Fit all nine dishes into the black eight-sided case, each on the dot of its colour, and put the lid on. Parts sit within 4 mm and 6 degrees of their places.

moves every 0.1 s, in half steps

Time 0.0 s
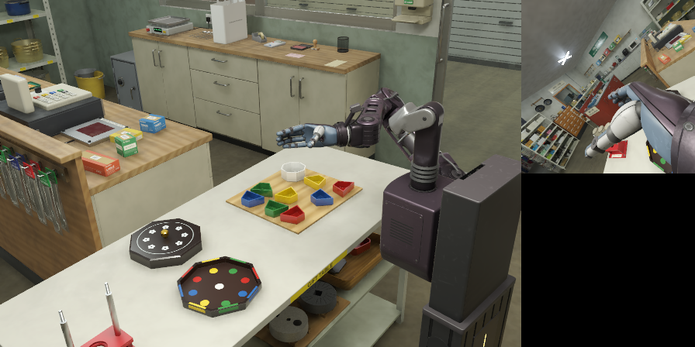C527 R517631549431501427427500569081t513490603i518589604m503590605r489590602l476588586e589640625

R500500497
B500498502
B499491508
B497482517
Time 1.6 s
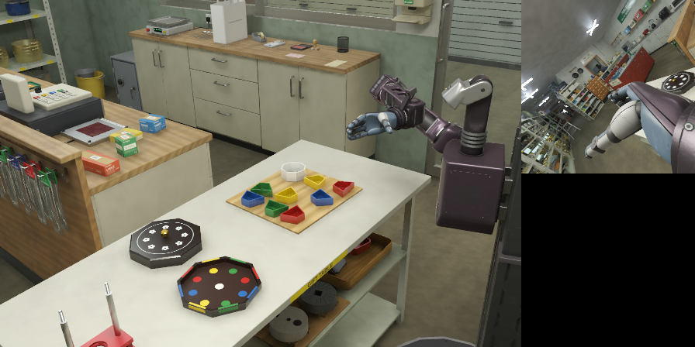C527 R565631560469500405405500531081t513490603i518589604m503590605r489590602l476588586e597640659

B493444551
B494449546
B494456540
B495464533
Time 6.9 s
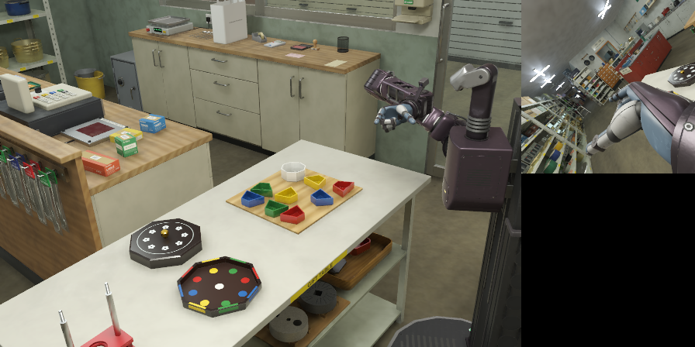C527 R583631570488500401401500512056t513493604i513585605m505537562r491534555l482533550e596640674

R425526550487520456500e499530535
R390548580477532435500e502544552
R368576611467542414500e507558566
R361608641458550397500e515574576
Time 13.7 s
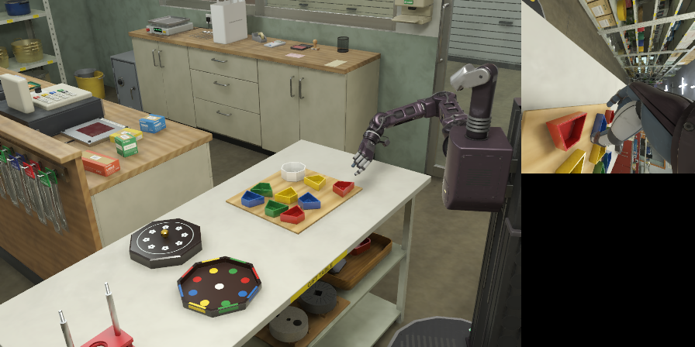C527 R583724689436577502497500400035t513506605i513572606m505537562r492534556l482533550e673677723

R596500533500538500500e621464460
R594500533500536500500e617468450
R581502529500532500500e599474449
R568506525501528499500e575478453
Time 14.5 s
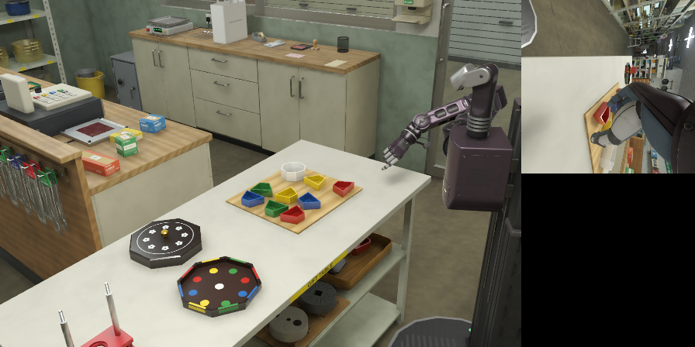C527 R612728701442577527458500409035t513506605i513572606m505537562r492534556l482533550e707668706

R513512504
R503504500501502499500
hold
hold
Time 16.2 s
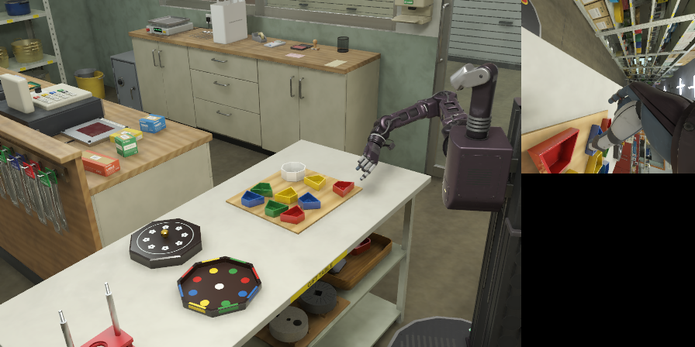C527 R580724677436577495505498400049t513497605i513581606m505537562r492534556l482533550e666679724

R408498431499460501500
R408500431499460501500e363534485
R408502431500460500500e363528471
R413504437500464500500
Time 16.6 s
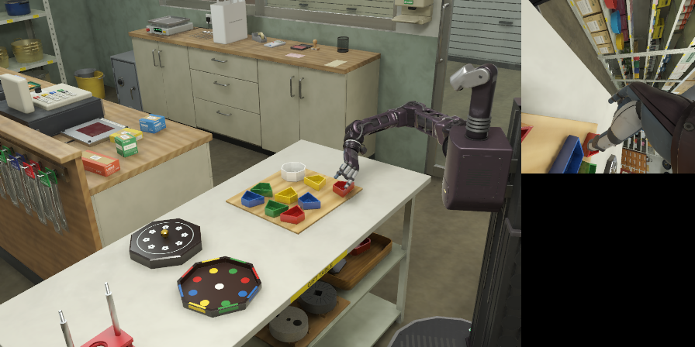C527 R561724662440577477533497406049t513497605i513581606m505537562r492534556l482533550e637687721

R426508444499468501500
R446510458499476501500
R464512471500484500500
R480508483500492500500
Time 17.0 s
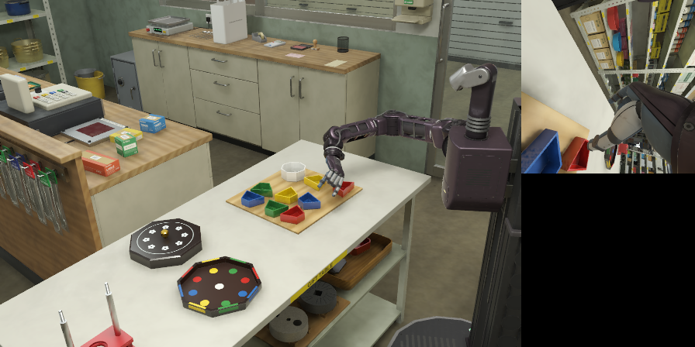C527 R549726653446577465550496413049t513497605i513581606m505537562r492534556l482533550e619692713

R493504493
hold
hold
R502488516501502501500t500496499i500504499
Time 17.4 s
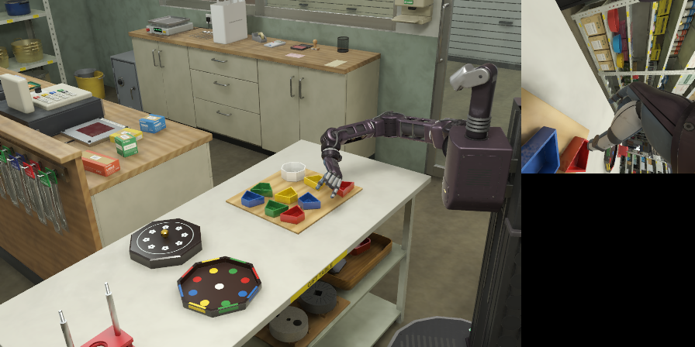C527 R548727652446577464551496414049t513497605i513581606m505537562r492534556l482533550e618692712

R500480534501504501500
R500484559501506501500t500496500
R499496578504508501500
R498504588504508501500
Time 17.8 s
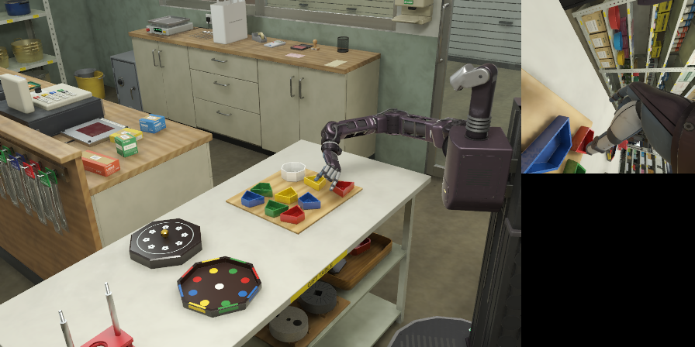C527 R548724664444576468548498412056t513493604i513585605m505537562r492534556l482533550e622690715

R498510582504508501500
R498512562503506503500
R499510541503504503500
R502506518
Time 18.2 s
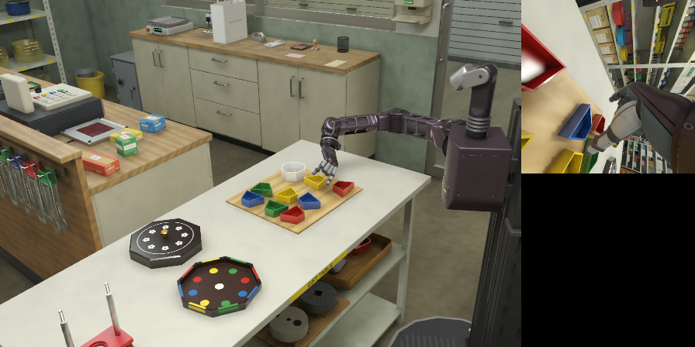C527 R547726678442576471544500410056t513493604i513585605m505537562r492534556l482533550e625691716

R501502504501502499500
hold
hold
hold
hold
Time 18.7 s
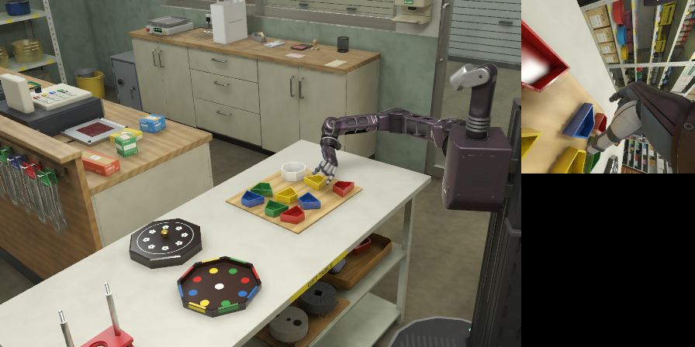C527 R547727679442577472543500410056t513493604i513585605m505537562r492534556l482533550e625690716

R506486503499504501500t500503501i500495501
R510474507497510503500t500509502i500489502m500500499r500500499l500500499
R518470515494518503500t500503501i500495501m500499500r500500499
R526478522492524503500t500508501i500492501m500500499
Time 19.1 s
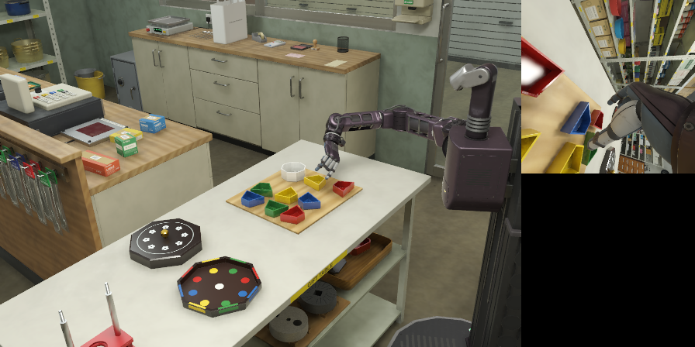C527 R549722681439575475535498406046t513498606i513578606m505536562r492534555l482533550e630689718

R531488531490532504500t500513501i500487501m500500497r500500497l500500498
R534496534490536504500t500516501i500484500m500500497l501500498
R537500537489538506500t500494498i500509498m500500501r500500501l500500501
R537500537489538506500i500515498m500500503r500500502
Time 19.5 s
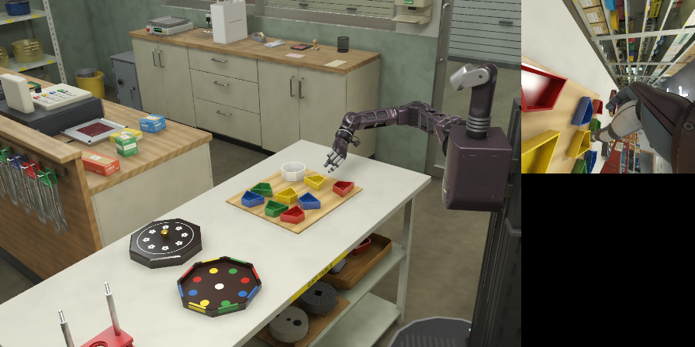C527 R556722689431571487510491401036t513506606i513572606m505536561r492534554l482533549e645687723

R536500535490538507500
R536500535493538507500r500500501
R537500537493540507500
R536500535493540507500
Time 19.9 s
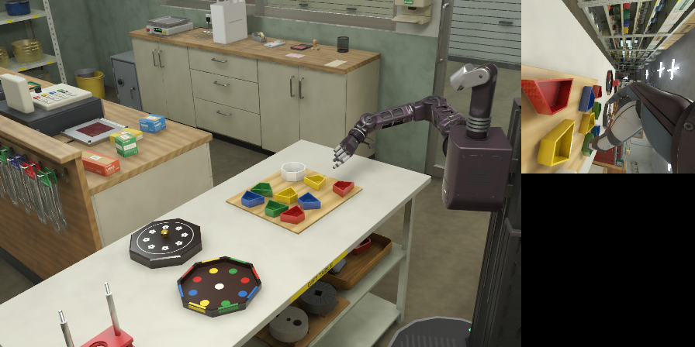C527 R563722698426567503483485403049t513497604i513581605m505537562r492534555l482533550e661682724

R536500535493538507500
R536500535496538507500
R533500535496538507500
R533500535497538506500
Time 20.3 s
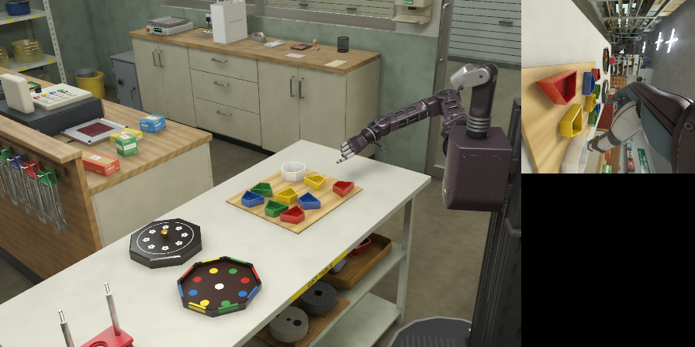C527 R571722706426564521458480412049t513497604i513581605m505537562r492534555l482533550e673676723

R533500535497538506500
R533498535499540504500
R531498534499540504500
R531500534500538503500
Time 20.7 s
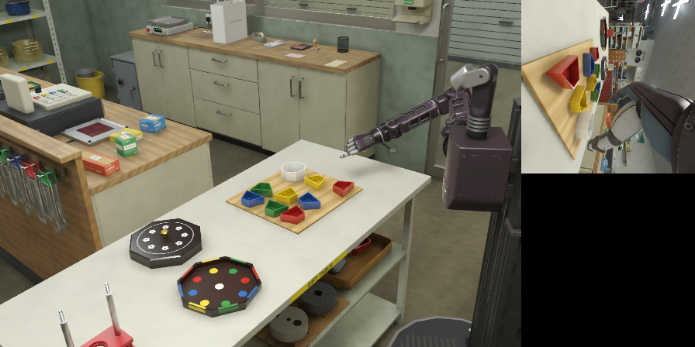C527 R577722713432562538438478425049t513497604i513581605m505537562r492534555l482533550e681672720

R531500534500538503500e524476490
R530500535500540500500e517472491
R530498535500538500500e514476491
R530500535500538500500
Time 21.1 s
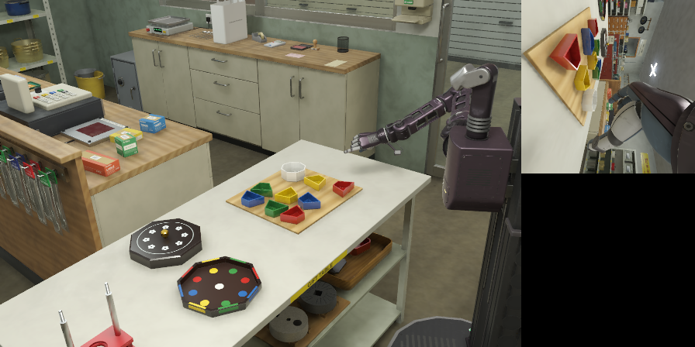C527 R584722722444562555420477445049t513497604i513581605m505537562r492534555l482533550e685667718

R531498537500538497500
R531500537499540496500
R529498537499540496500
R527498535499540496500
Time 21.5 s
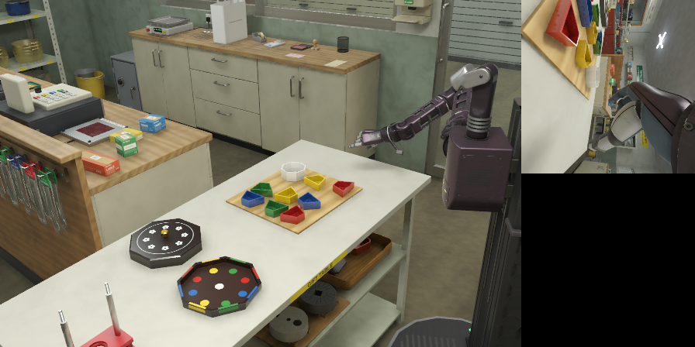C527 R592722731465564569406478473049t513497604i513581605m505537562r492534555l482533550e686664717

R529500537497540494500
R528498537497538494500
R530498538497538494500
R529498539496538493500
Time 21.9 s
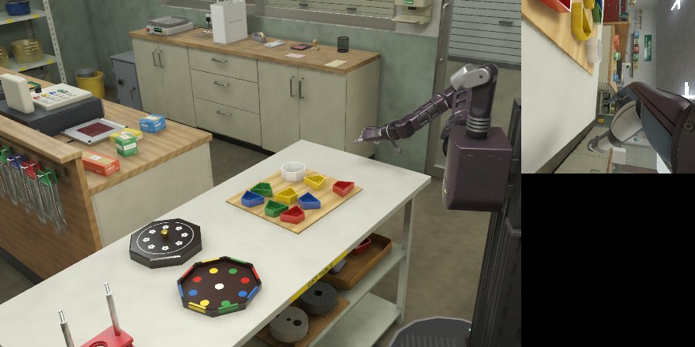C527 R598722738485566573402481497049t513497604i513581605m505537562r492534555l482533550e686663717

R529500539494538494500
R529500539491540494500
R529498539491540494500
R529498539491538494500
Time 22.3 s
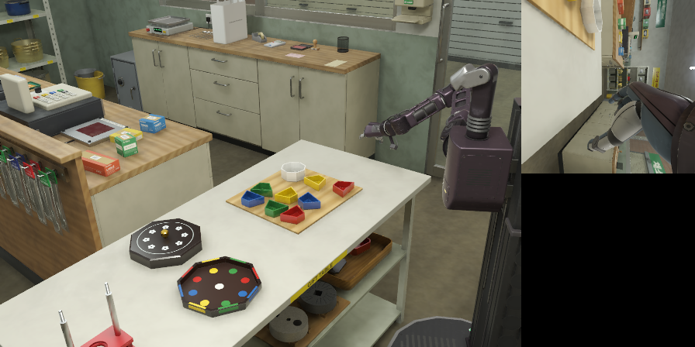C527 R605722747508571570404486525049t513497604i513581605m505537562r492534555l482533550e684663718

R530498541491540494500
R529498539491538494500
R526500534491534494500
R520500528491528497500
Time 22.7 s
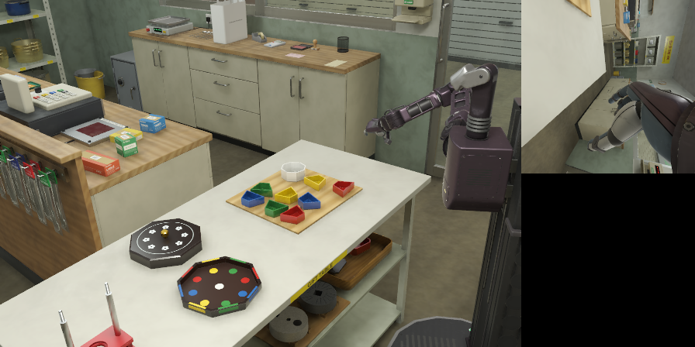C527 R613722756530575559415493552049t513497604i513581605m505537562r492534555l482533550e682664719

R516504524493524499500
R516508521496520499500
R513512515496516499500
R509512511496512499500
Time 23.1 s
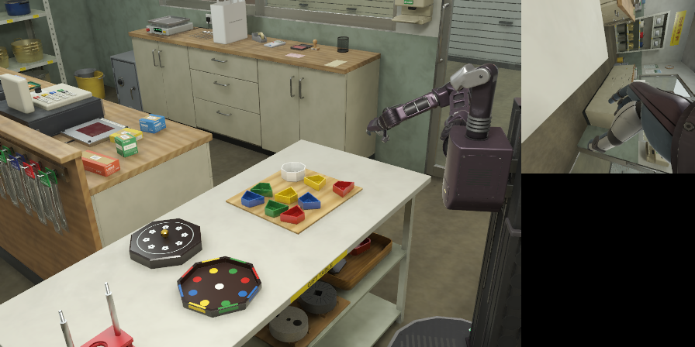C527 R616724759537577552422495563049t513497604i513581605m505537562r492534555l482533550e681665719

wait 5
R499500499
hold
hold
hold
B501502500
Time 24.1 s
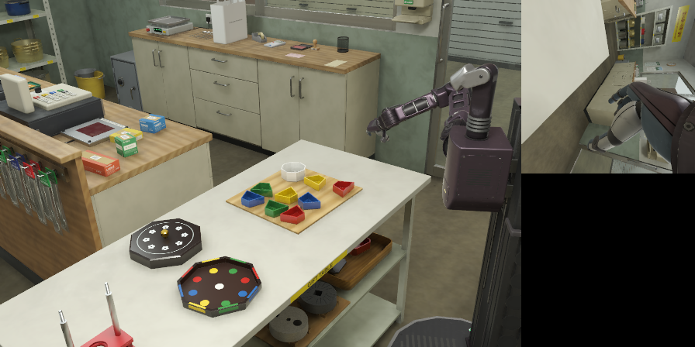C527 R616725760539577551424496565049t513497604i513581605m505537562r492534555l482533550e680666720

B504507500
B509515500
B513523501
B518531501
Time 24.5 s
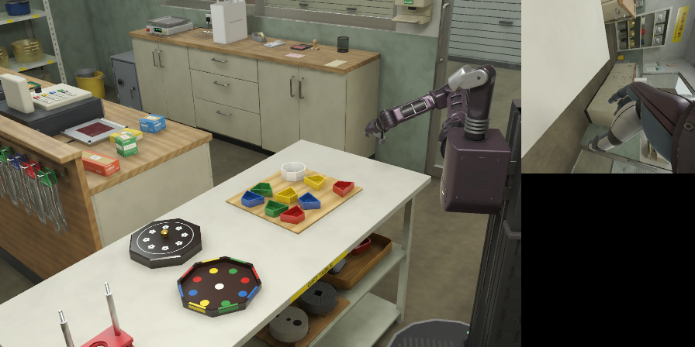C527 R612725755539577551424496565049t513497604i513581605m505537562r492534555l482533550e676666715

B522538501
B525544501
R496500499 B528549501
B530553501
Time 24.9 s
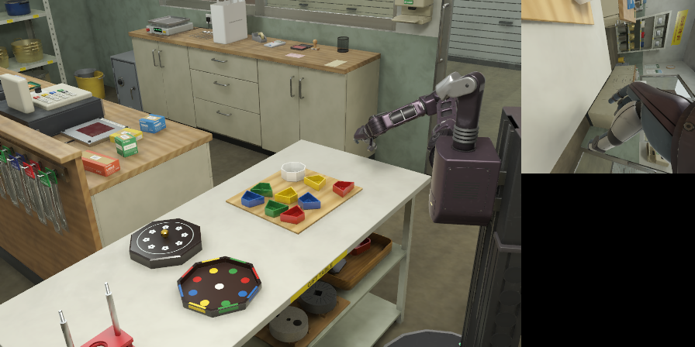C527 R598725739539577551424496564049t513497604i513581605m505537562r492534555l482533550e661666699

B532557501
B534559502
B535561502
B535561502
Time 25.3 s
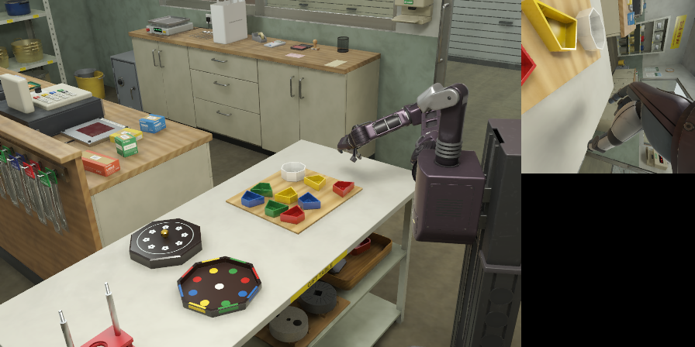C527 R578725717539577551423496564049t513497604i513581605m505537562r492534555l482533550e642666678

B535561501
B533559501
B532557501
B530553502
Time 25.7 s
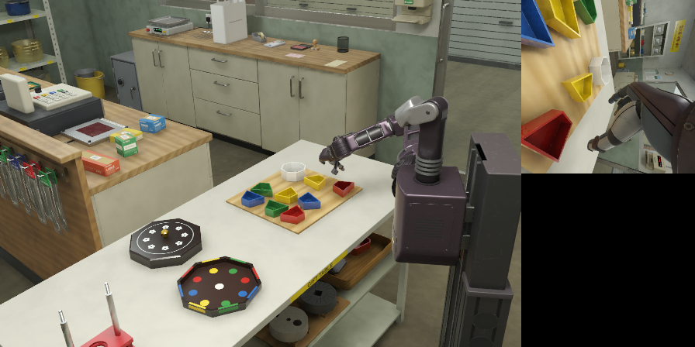C527 R558725695538577551423496564049t513497604i513581605m505537562r492534555l482533550e622666655

B528548501
B524542501
B520536501
B516529501
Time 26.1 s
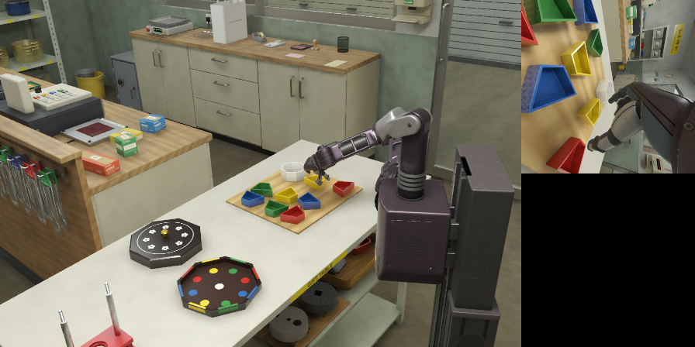C527 R543725678538577551423496564049t513497604i513581605m505537562r492534555l482533550e608666639

B513522500
B508514500
hold
hold
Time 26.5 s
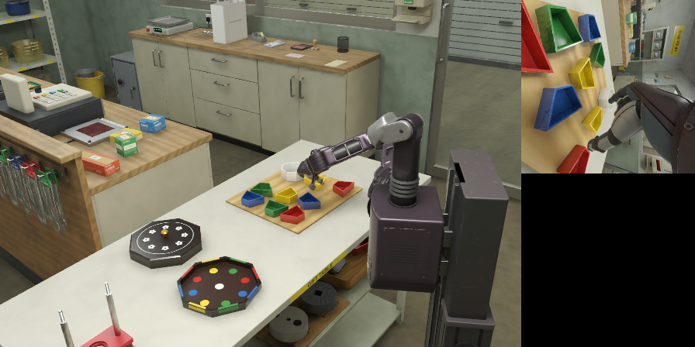C527 R538725672538577551423496563049t513497604i513581605m505537562r492534555l482533550e603666633

hold
hold
hold
hold
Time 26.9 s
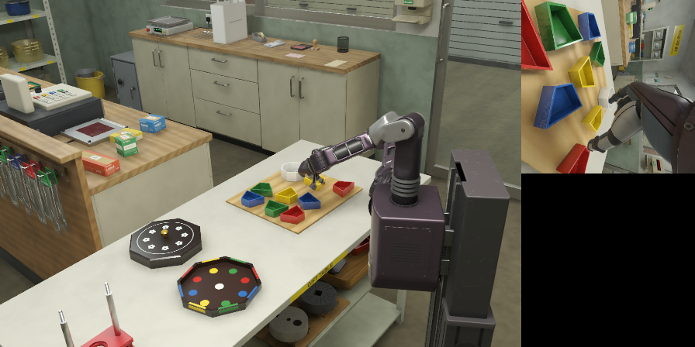C527 R539725673538577551423496563049t513497604i513581605m505537562r492534555l482533550e603666633

hold
hold
R496498496497496503500
R490498490493494504500
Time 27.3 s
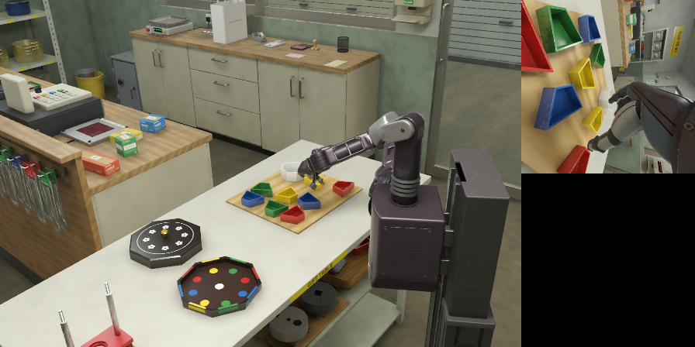C527 R538725672537578551422496563049t513497604i513581605m505537562r492534555l482533550e603666633

R487498484487488507500
R480500480482484510500
R475500477474480511500
R472498474470478510500
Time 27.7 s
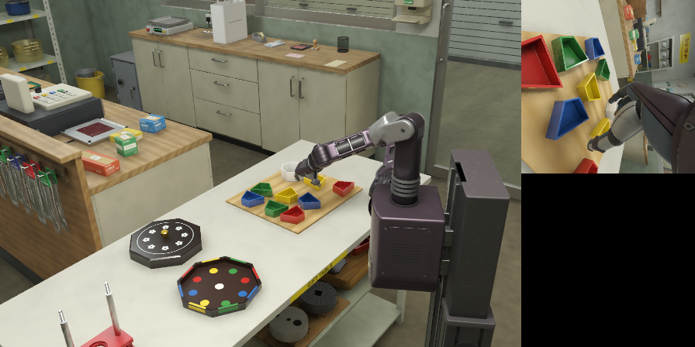C527 R534725669527586544416499555049t513497604i513581605m505537562r492534555l482533550e605664632

R469500471469478508500
R466500471470478507500
R466500471472478503500
R468500473473478501500
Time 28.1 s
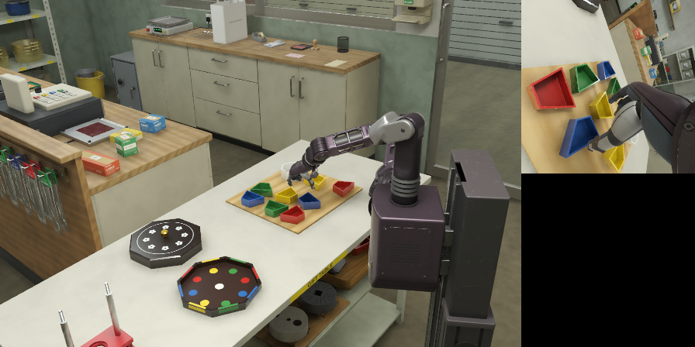C527 R527725662518595526408506538049t513497604i513581605m505537562r492534555l482533550e605664632

R466502471475480500500
R466502471477480500500
R466502471479480498500
R466500471479480498500
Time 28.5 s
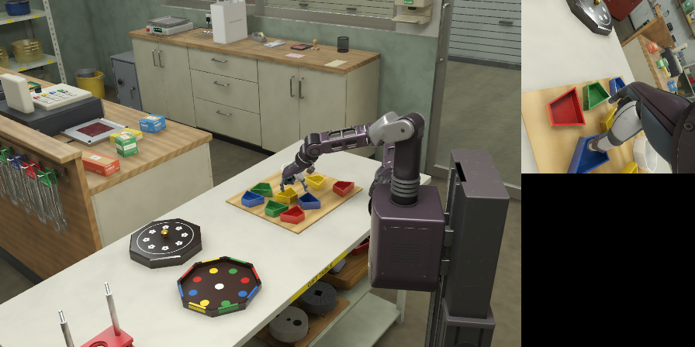C527 R521726657515598514404512525049t513497604i513581605m505537562r492534555l482533550e601667634

R465502470482482498500
R465502470483482500500
R466502471483482500500
R468502470483480500500
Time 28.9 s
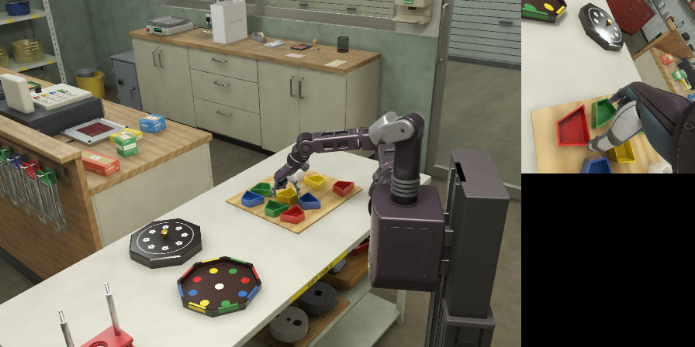C527 R513727650515599502401515508049t513497604i513581605m505537562r492534555l482533550e595673636

R468502470483480503500
R468502470483480503500
R466502471483482503500
R466500471482482504500
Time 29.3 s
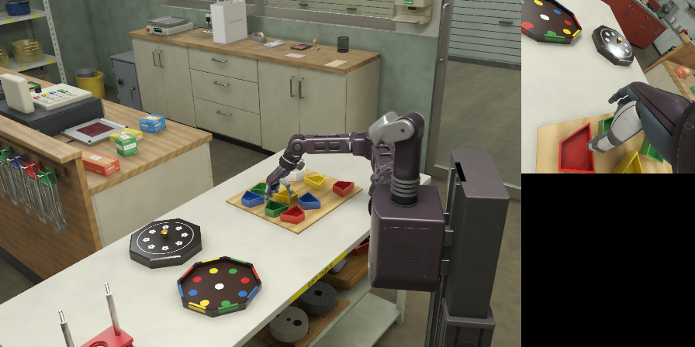C527 R506727644514599492401513493049t513497604i513581605m505537562r492534555l482533550e589679637

R466500471479480504500
R466500471476478504500
R466502471476478501500
R466500471476480501500
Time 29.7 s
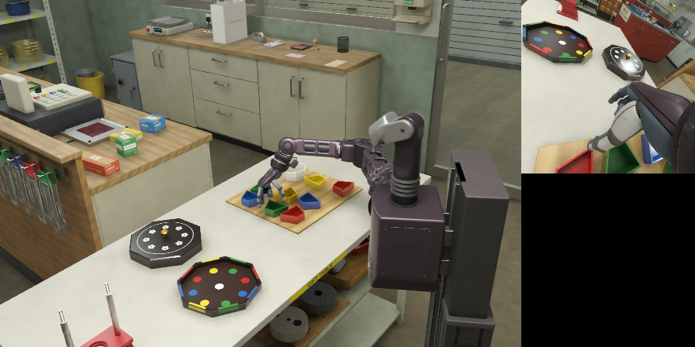C527 R499727638514596477403508476049t513497604i513581605m505537562r492534555l482533550e580685637

R466502471473478498500
R468504473472478497500e432528488
R469508474473478495500e431514487
R475512477479482496500e442492489
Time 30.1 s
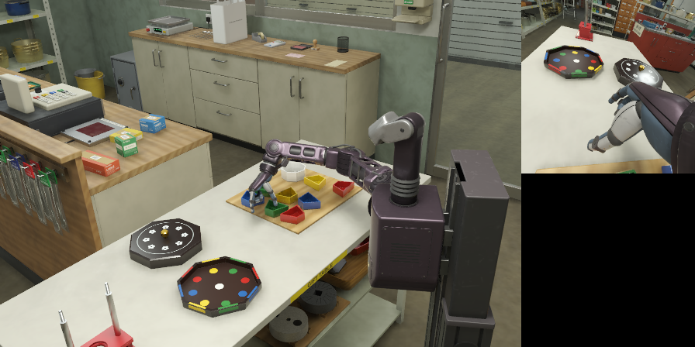C527 R493728632521590462408504460049t513497604i513581605m505537562r492534555l482533550e567691635

R483512483487488496500e455482494
R492510491492492497500e472482494
R496506496
hold
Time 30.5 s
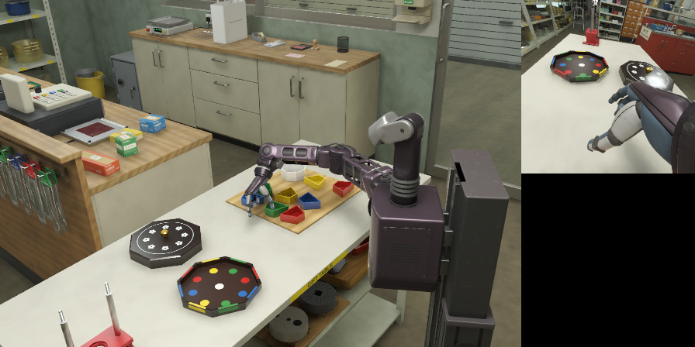C527 R491730631525587458411503455049t513497604i513581605m505537562r492534555l482533550e560688634

hold
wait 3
R504498499
hold
hold
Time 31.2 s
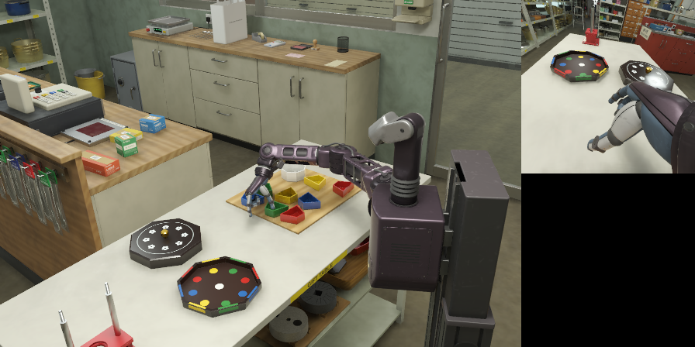C527 R491730631524587458411503455049t513497604i513581605m505537562r492534555l482533550e560688634

hold
B498497500
B494489500
B488478500
